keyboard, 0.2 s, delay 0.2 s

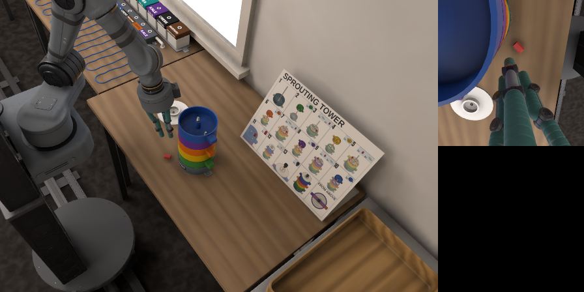R -100 971 774, 16 99 -3, -19 0 -98, 20. Base. Camera 1092, 6 80 60, 100 -8 0

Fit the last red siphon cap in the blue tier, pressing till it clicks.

> a1 f24 s7 k2 q10 l1
